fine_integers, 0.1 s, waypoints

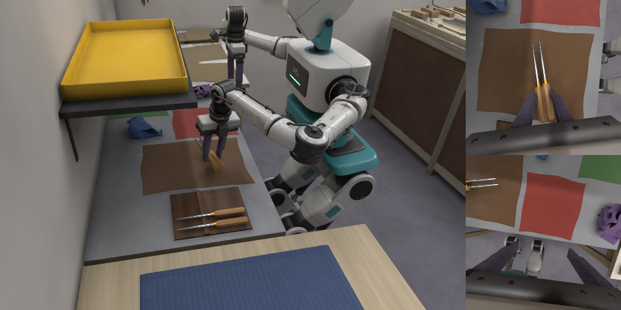R 335 -163 175, 0 0 -100, 0 -100 0, 128. L 489 163 57, 13 -17 -98, -97 -22 -9, 38. Base. Camera 657 1172 756, -19 -80 -56, -97 22 1
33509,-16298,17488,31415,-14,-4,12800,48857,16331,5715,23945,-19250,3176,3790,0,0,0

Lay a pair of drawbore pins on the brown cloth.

33474,-16227,17498,31418,-14,-6,12800,49020,14842,4661,21896,-21620,3068,2958,-2,-1,-3
